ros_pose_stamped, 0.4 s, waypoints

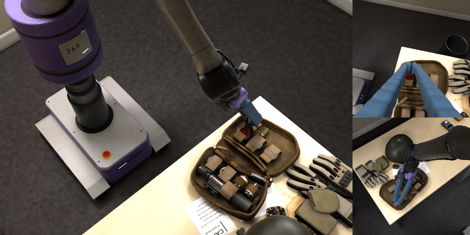R 794 276 92, -5 42 -90, 100 10 -1, 0. Camera 1317 -370 1338, -46 31 -83, 64 77 -8
pose: {position: {x: 0.7940, y: 0.2764, z: 0.0922}, orientation: {x: -0.657, y: -0.722, z: -0.144, w: 0.165}}
gripper: {position: 0.0000}

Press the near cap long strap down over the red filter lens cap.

pose: {position: {x: 0.7971, y: 0.2363, z: 0.0742}, orientation: {x: -0.632, y: -0.695, z: -0.227, w: 0.257}}
gripper: {position: 0.0003}
